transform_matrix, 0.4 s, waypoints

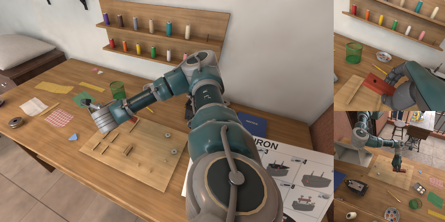R 513 -411 143, 36 -22 -91, 4 -97 25, 21, tips 15 28 124, 24 63 126, 6 64 125, -10 42 56, -22 42 51. Base. Head -60 45. Camera 95 -76 660, 36 -61 -71, -86 -51 0
matrix: 0.933 0.037 0.359 0.513 0.122 -0.969 -0.217 -0.411 0.340 0.246 -0.908 0.143; gripper: 0.021; thumb: 0.015 0.028 0.124; index: 0.024 0.063 0.126; middle: 0.006 0.064 0.125; ring: -0.010 0.042 0.056; little: -0.022 0.042 0.051
base: 0.000 0.000 0.000
head: -1.039 0.779

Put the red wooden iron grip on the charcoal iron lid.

matrix: 0.937 0.003 0.350 0.438 0.132 -0.929 -0.345 -0.533 0.324 0.369 -0.871 0.193; gripper: 0.006; thumb: 0.017 0.049 0.118; index: 0.022 0.052 0.122; middle: 0.006 0.054 0.121; little: -0.021 0.041 0.052
